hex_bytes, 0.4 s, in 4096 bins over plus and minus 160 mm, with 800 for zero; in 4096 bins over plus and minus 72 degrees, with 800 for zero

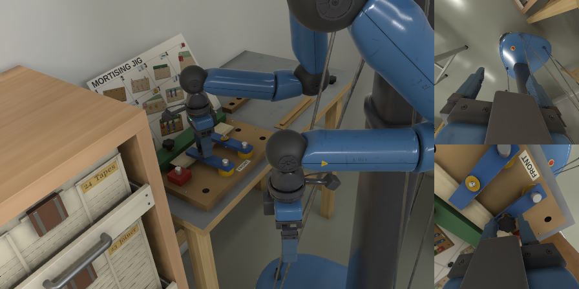R -115 713 982, 0 100 0, 38 0 -93, 46. L 74 671 588, 0 100 0, 6 0 100, 94. Base. Camera 1596, -6 58 81, 99 11 0

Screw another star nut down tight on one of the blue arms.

8048048018008005FF820800800800800800800000800800800
